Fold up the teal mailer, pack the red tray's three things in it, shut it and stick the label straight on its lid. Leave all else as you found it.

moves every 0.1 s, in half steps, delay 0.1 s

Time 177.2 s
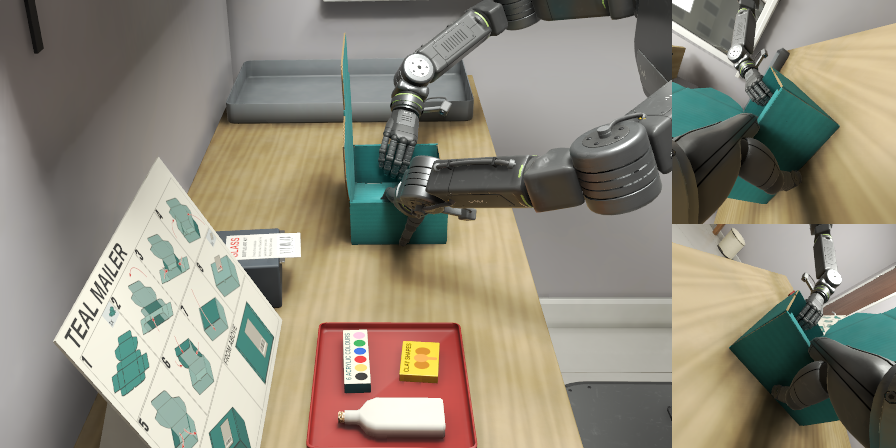C528 R525676637474595481498480402005t512532603i517549605m504550605r490552603l477557592e589613709 L524676576476595521499521402027t513481604i518441605m504441605r489440602l477438591e585615501

hold
R497528501500500500500t502511496i500493498m500496499l500499500
R498528499t501504499i500498500m500499500r500499500
R498528499498500499500t500499500i500501500m500501500r500501500l500501500
R499528497t500499500i500501500m500501500r500502500l500502500
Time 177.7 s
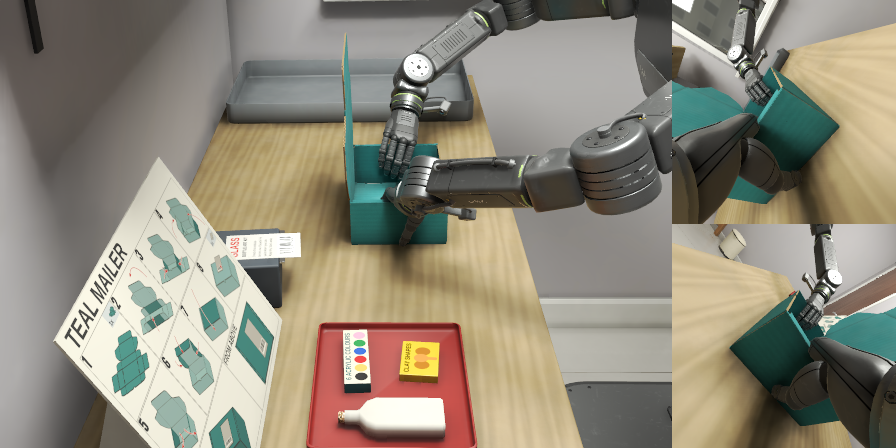C528 R525676637474595481499480402005t512532603i518549605m504550605r490552603l476557592e589613709 L524676576476595521499521402027t513481604i518441605m504441605r489440602l477438591e585615501

R499528497t500498500i500502500m500502500r500502500l500503500
Rt500498500i500503500m500503500r500503500l500503500
Rt500494500i500506500m500506500r500505500l500505500
Rt501491501i500509500m500506500r500506500l500507500
